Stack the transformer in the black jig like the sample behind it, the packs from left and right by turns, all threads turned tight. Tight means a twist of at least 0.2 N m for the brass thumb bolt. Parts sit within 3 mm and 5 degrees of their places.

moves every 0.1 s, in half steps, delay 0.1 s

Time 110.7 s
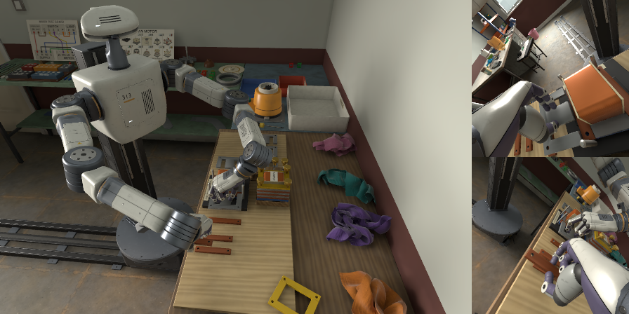C538 R469674373500600500511501599005t518535606i518564608m506545563r489543556l478542551e402617389 L490680424499600498600501504022t513471623i523436624m506431625r490458556l478459551e499629500

hold
Rt500518489 L498498505502500501500
L493498510504500500500
L494498517e511496514
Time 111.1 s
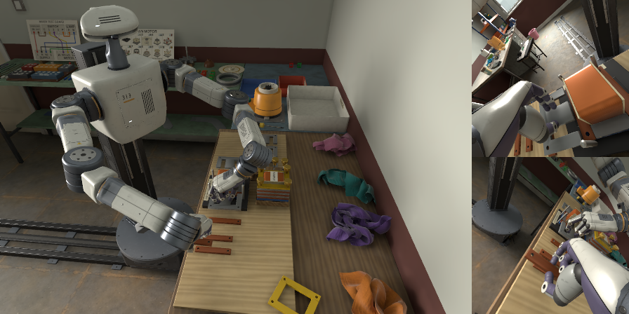C538 R469674373500600500511501599005t518535606i518564608m506545563r489543556l478542551e402617389 L489680424499600499600501504022t513471623i523436624m506431625r490458556l478459551e499629500

L498498523e518496524
L503498523e518498524
L503498521
L502498521
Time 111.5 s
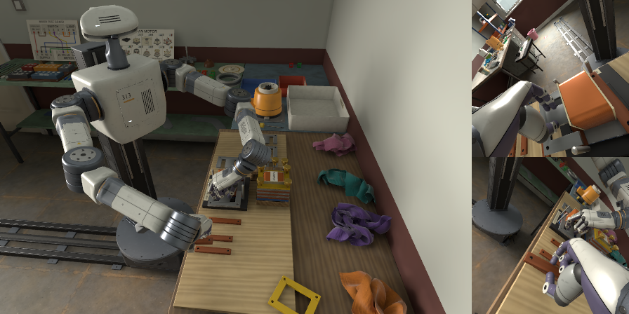C538 R469674373500600500511501599004t516535606i518564608m506545563r489543556l478542551e402617389 L489680428499600501600501504022t513471623i523436624m506432625r490458556l478459551e501629504

L501496522
L501498527
L503498528
L502498521
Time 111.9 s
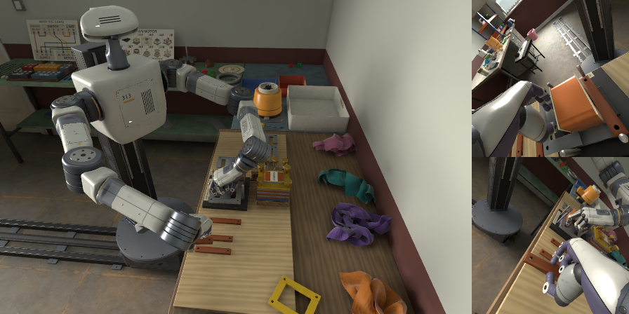C538 R469674373500600500511500599004t516535606i518565608m506545563r489543556l478542551e402617389 L489680432499600500600501504022t513471623i523436624m506432625r490458556l478459551e504629509

hold
hold
hold
hold
